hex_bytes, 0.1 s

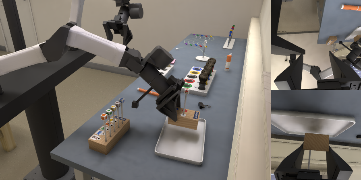R 144 432 654, 73 63 -28, 35 1 94, 60. L -91 299 1048, -27 63 -72, 94 -1 -35, 75. Camera 1246, 0 46 89, 100 0 0

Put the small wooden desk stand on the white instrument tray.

7F78038027FF7F780257280080080080080080000E
